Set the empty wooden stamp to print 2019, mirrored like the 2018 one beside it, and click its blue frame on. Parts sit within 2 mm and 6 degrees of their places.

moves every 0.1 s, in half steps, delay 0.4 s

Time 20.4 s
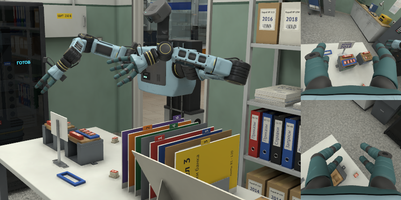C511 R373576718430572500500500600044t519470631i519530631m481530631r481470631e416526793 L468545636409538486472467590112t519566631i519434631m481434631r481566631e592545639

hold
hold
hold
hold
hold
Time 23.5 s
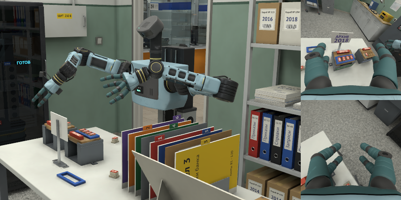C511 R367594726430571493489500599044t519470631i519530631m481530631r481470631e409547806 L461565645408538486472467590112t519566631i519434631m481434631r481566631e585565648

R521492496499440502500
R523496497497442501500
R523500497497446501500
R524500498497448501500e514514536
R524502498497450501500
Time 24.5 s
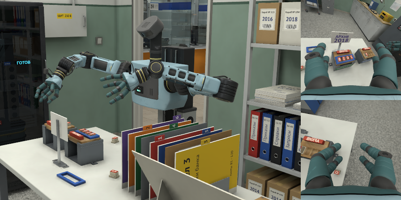C511 R374591722458570442419500558044t519470631i519530631m481530631r481470631e414555829 L461565645408538486472467590112t519566631i519434631m481434631r481566631e585565648

R530510501497458501500
R530512501497458501500
R530516501497458501500
R531518502497456501500
R534522501497456501500
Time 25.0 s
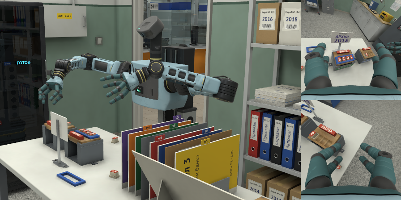C511 R380593721478569431405500530044t519470631i519530631m481530631r481470631e415558832 L461565645408538486472467590112t519566631i519434631m481434631r481566631e585565648

R536524502497454501500
R537528503498452499500
R537532503498450499500
R540540503498448499500e486506476
R540546503497448501500e486504473
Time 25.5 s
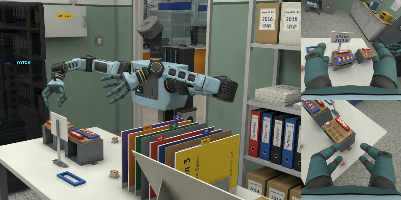C511 R387596721500567426400500500044t519470631i519530631m481530631r481470631e415560833 L461565645408538486472467590112t519566631i519434631m481434631r481566631e585565648

R541558505497446501500
R539566504498446499500
R530566504498454499500
R521560503498466499500
R512544503500480500500
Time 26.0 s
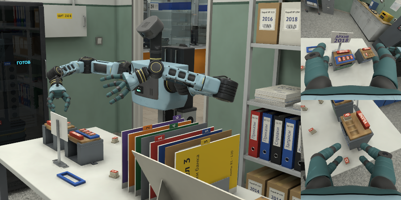C511 R395603722526567430406500466044t519470631i519530631m481530631r481470631e413562830 L461565645408538486472467590112t519566631i519434631m481434631r481566631e585565648

R508528502
R503514502
hold
hold
hold
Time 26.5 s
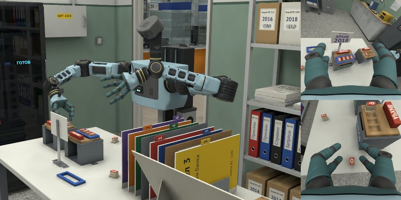C511 R401616722546565440420500440044t519470631i519530631m481530631r481470631e410566823 L461565645409538486472467590112t519566631i519434631m481434631r481566631e585565648

hold
hold
R502498501
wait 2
R501510498t500506500i500495500m500495500r500505500
R499522497497498501500
R499538497i500495500m500495500
R498546499t500503500i500496500m500496500r500504500
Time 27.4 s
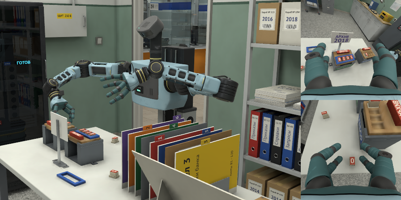C511 R401618722546566441421500439044t519470631i519530631m481530631r481470631e410566822 L461565645408538486472467590112t519566631i519434631m481434631r481566631e585565648

R498546499t500506498i500491498m500491498r500508498
R500544500t500501500i500498500m500498500r500502500e500532493
R502534501e500532496
R502524501e501524498
R502512501r500499501e499514495
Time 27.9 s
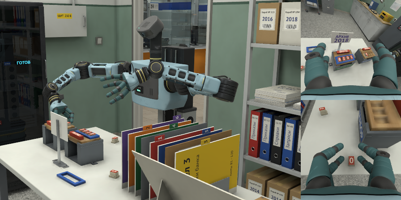C511 R401624722547565440422500438032t519476631i519524631m481524631r481475631e409568821 L461565645408538486472467590112t519566631i519434631m481434631r481566631e585565648

hold
hold
hold
hold
Rt500506500i500495500m500495500r500505500
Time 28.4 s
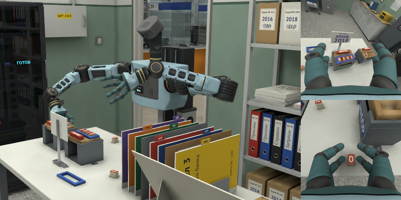C511 R401630722547565440421500438029t519477631i519522631m481522631r481477631e409573820 L461565645408538486472467590112t519566631i519434631m481434631r481566631e585565648

hold
Rt500506500i500495500m500495500r500505500
Rt500502500i500498500m500498500
Rt500506498i500491497m500491497r500509497
Rt500502500i500498500m500497500r500503500
R502494501t500508497i500489496m500489496r500511496
R502486501t500513494i500481491m500479490r500521490
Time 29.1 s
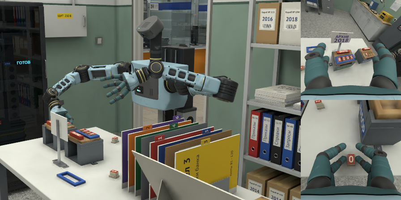C511 R401630722547565440421500438021t519482631i519519631m481519631r481481631e409573820 L461565645408538486472467590112t519566631i519434631m481434631r481566631e585565648

R502470501t500498500i500502501m500500501r500501500
R502452501t500494503
R502438501
R502434501
R501442503t500499500r500501501
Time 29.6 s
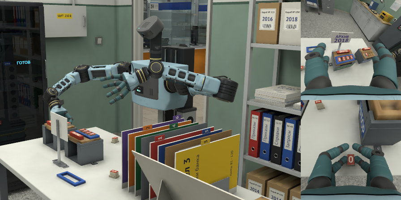C511 R401630722547565440421500438006t519489630i519511629m481515630r481485631e409573820 L461565645408538486472467590112t519566631i519434631m481434631r481566631e585565648

R502456501
R502472501m500498499r500501500
hold
Rm500497499r500502499
hold
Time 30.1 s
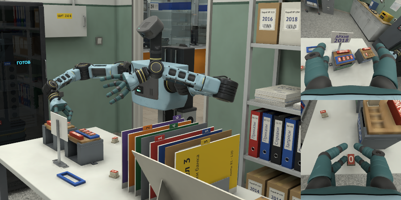C511 R401618722546565440421499438013t519485631i519514631m481517632r481484631e410570822 L461565645408538486472467590112t519566631i519434631m481434631r481566631e585565648

hold
R502482501500504500500
R500464500500508500500
R498440499500520500500
R498428496500532500500m500497499r500503499
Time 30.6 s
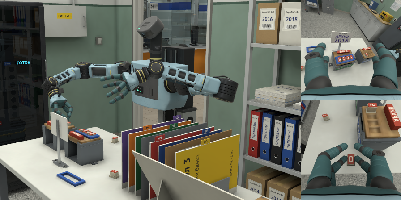C511 R401615722547565440421499438013t519485631i519515631m481516631r481484632e410569822 L461565645408538486472467590112t519566631i519434631m481434631r481566631e585565648

R498428492500542500500
R498436487500548500500
R497450485498548499500
R499460481498546499500r500503498
R499470481498542499500e507482511
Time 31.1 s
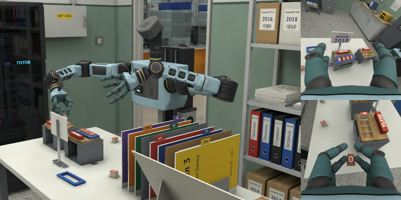C511 R400606721539566435414500448013t519485631i519515631m481516631r481484632e411567825 L461565645408538486472467590112t519566631i519434631m481434631r481566631e585565648

R500476479498538499500
R500482479497536501500r500503499
R502486478497534501500
R503488479497534501500
R503492479498532499500m500496498
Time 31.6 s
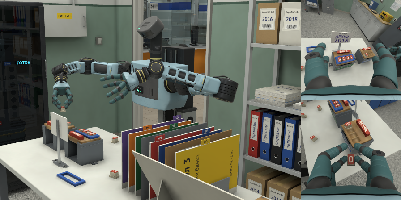C511 R399597717516565426402500479014t519485631i519515631m481516631r481484631e413564830 L461565645408538486472467590112t519566631i519434631m481434631r481566631e585565648

R503494479498530499500r500504499
R503494479498530499500
R502496480500530500500
R503498479500530500500
R504500477500530500500
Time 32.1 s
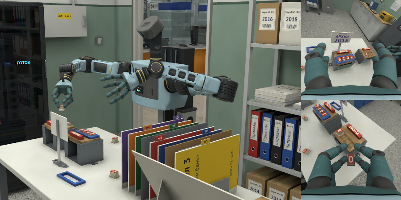C511 R398595712498565424400500503014t519485631i519515631m481515631r481484631e413561830 L461565645408538486472467590112t519566631i519434631m481434631r481566631e585565648

R505500475500530500500m500496499
R505500475500532500500
R505502473500532500500
R506504471500534500500
R508504467500538500500r500505499e486480434
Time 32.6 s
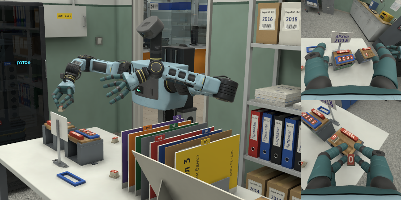C511 R398594707482565426403500523014t519485631i519515631m481515631r481484631e412559825 L461565645408538486472467590112t519566631i519434631m481434631r481566631e585565648

R508506463500542500500m500496500r500505500
R509508461500544500500
R511510458500548500500
R512512456500552500500
R513514459500548500500
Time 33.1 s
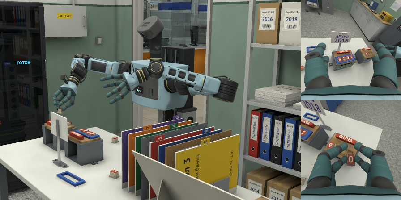C511 R399595701465565433411500546014t519485631i519515631m481515631r481484631e409556816 L461565645409538486472467590112t519566631i519434631m481434631r481566631e585565648

R510516467500540500500m500495498r500504498
R508514479
R505510491499512502500
hold
R501504503r500505498
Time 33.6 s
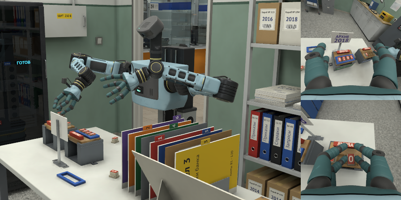C511 R400598693445566448431500573014t519485631i519515631m481516632r481485632e407553796 L461565644409538486472467590112t519566631i519434631m481434631r481566631e585565648

Rm500496498
hold
hold
hold
Rm500495498
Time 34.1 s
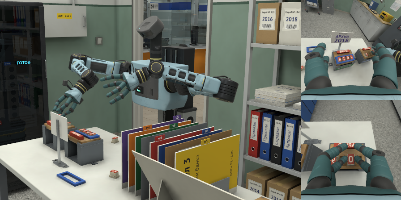C511 R400600691441565453437500578014t519485631i519515631m481515631r481485631e408554788 L461565645408538486472467590112t519566631i519434631m481434631r481566631e585565648

Rr500504498
R501500503
R500500504
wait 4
R502504501m500495499
R503510499
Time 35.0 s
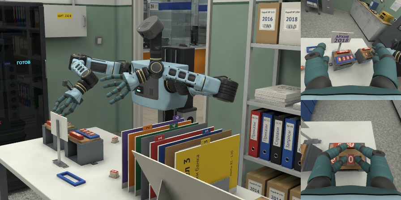C511 R400600691441565453437500578014t519485631i519515631m481515631r481484631e408554788 L461565644408538486472467590112t519566631i519434631m481434631r481566631e585565648

R503516499
R503520499r500505499
R502520501
R499518502
R499516502
R501514503
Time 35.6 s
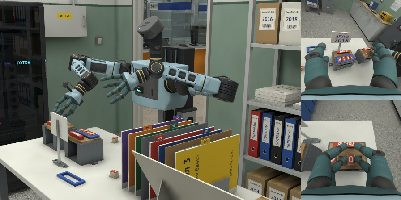C511 R400602690441565453437500578014t519485631i519515631m481515631r481484631e407554788 L461565644408538486472467590112t519566631i519434631m481434631r481566631e585565648

R501512503
R501510503
Rr500506498
hold
hold
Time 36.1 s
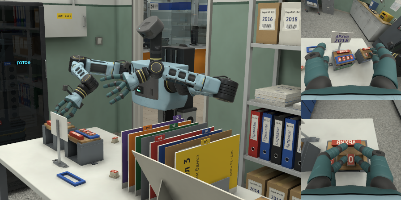C511 R400606690441565453437500578014t519485631i519515631m481515631r481485631e407556787 L461565645408538486472467590112t519566631i519434631m481434631r481566631e585565648

R501500503
hold
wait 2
Rt500492500i500508500m500504498r500497498
Rm500505498r500496498
Rm500506499r500495499
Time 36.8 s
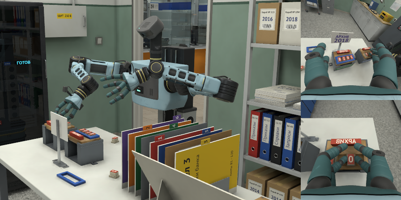C511 R400607690441565453437500578014t519485631i519515631m481515631r481485631e407557787 L461565645408538486472467590112t519566631i519434631m481434631r481566631e585565648

Rm500505500r500495500
Rm500504501r500496501
hold
Rm500501501r500498501
hold
hold
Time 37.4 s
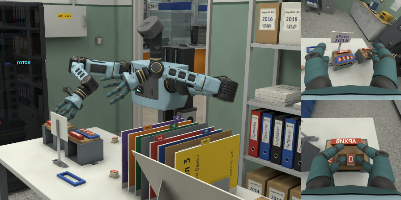C511 R400607690441565453437500578029t519477631i519522631m481521630r481480630e407557787 L461565645408538486472467590112t519566631i519434631m481434631r481566631e585565648

R501490503t500493500i500507500m500507500r500492500
R502476501500498500500
R503448502500492500500e503470515
R509424501500482500500r500497500
R521418500501464498500
R535426500502450497500i500501500
R551446500502440497500
R563462500501436498500
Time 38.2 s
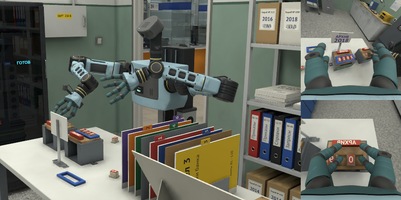C511 R400604690442565452436500577042t519471631i519529631m481529631r481471631e407555788 L461565644408538486472467590112t519566631i519434631m481434631r481566631e585565648

R576478501503434499500
R584490503503434499500
R590500504504434498500
R592508505504434498500
R594516506504436498500
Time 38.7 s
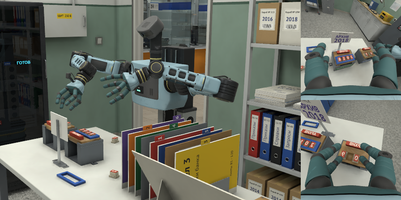C511 R408591689461567437415500552044t519470631i519530631m481530631r481470631e408551797 L461565645408538486472467590112t519566631i519434631m481434631r481566631e585565648

R595522507503436499500e497512501
R594526509503438499500e497512494
R593530511503440499500
R591534512503440499500
R588538512503442499500
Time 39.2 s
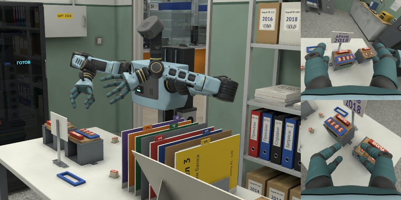C511 R427591689493569428400499509044t519470631i519530631m481530631r481470631e407552802 L461565645408538486472467590112t519566631i519434631m481434631r481566631e585565648

R583542512503442499500
R581544513504442500500
R574546513504442500500
R568550514502442501500
R559556514502444501500
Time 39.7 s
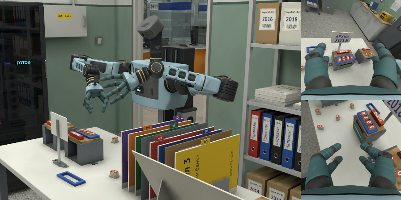C511 R446597691523571433406499467044t519470631i519530631m481530631r481470631e406556799 L461565645408538486472467590112t519566631i519434631m481434631r481566631e585565648

R549560515502446501500
R535560511502456501500
R523556509502466501500
R512542507500478500500
R507526504
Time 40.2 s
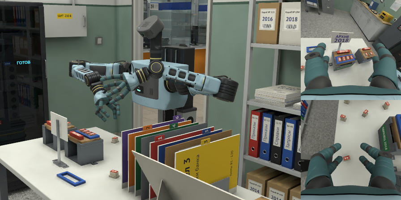C511 R462607693547572449426500432044t519470631i519530631m481530631r481470631e406564792 L461565645408538486472467590112t519566631i519434631m481434631r481566631e585565648

R502512504
hold
hold
hold
R499512502e500494496
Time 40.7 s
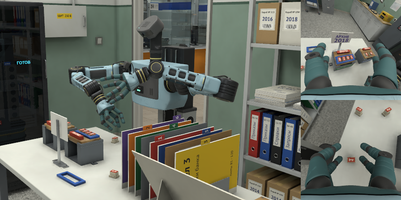C511 R467617695557573462444500417044t519470631i519530631m481530631r481470631e407572787 L461565644408538486472467590112t519566631i519434631m481434631r481566631e585565648

R499524502e501500494
R499540502499500502500e501512498
R499546502
R501550503
R501546503
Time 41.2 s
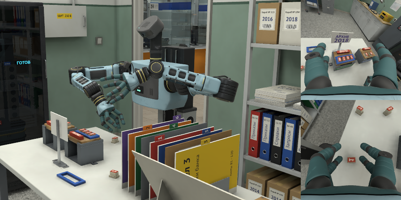C511 R467619695557573462445500417044t519470631i519530631m481530631r481470631e407572786 L461565645408538486472467590112t519566631i519434631m481434631r481566631e585565648

R501536503
R501524503
hold
hold
hold
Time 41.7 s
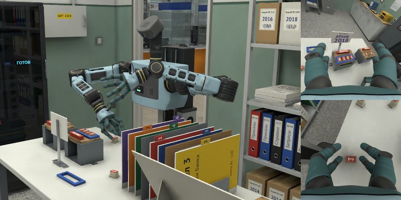C511 R467628695557573462445500417044t519470631i519530631m481530631r481470631e407575786 L461565645408538486472467590112t519566631i519434631m481434631r481566631e585565648

R501500503
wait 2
Rt500505500i500495500m500495500r500510500
hold
Rt500505500i500495500r500505500
Rt500505500i500495500m500495500r500504500
Rt500505500i500495500m500495500
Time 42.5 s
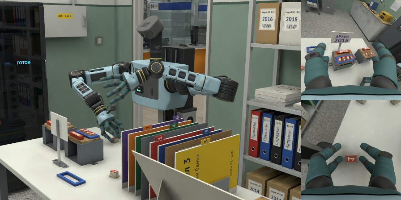C511 R467631695557573462445500417044t519470631i519530631m481530631r481470631e407577786 L461565644408538486472467590112t519566631i519434631m481434631r481566631e585565648

Ri500495500
Rt500505499i500492498m500493498r500508498
Rt500511496i500482494m500482494r500519493
R501494503t500500501i500500501m500499500r500500501
R501486503t500497502i500504502m500499501r500499501
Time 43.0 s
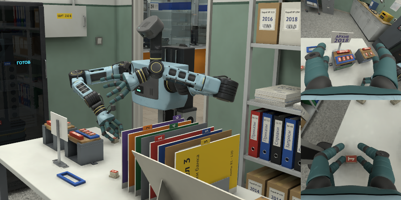C511 R467631695557573462445500417028t519478631i519522631m481522631r481479631e407577786 L461565644408538486472467590112t519566631i519434631m481434631r481566631e585565648

R501470503t500494502i500509503r500498501
R501452503
R499440502m500498500
R499434502r500501499
R501442503m500498499
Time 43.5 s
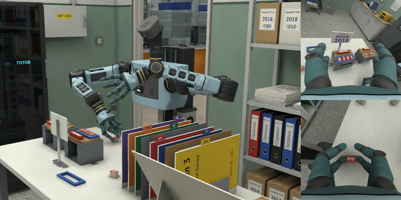C511 R467629695557573462445500417020t519481631i519517631m481522631r481479632e407576786 L461565644408538486472467590112t519566631i519434631m481434631r481566631e585565648

R502456501
R502472501m500498499r500502499
hold
hold
hold
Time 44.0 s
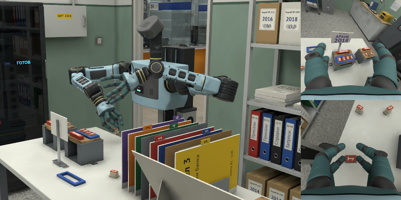C511 R467618695556573462445499417024t519480631i519520631m481521631r481478631e407572787 L461565644408538486472467590112t519566631i519434631m481434631r481566631e585565648

Rm500498500r500503500
hold
R499496502
R495482501m500497499
R483462497500502500500
R456438488500506500500e497472505
R426422480500510500500r500503499e498466511
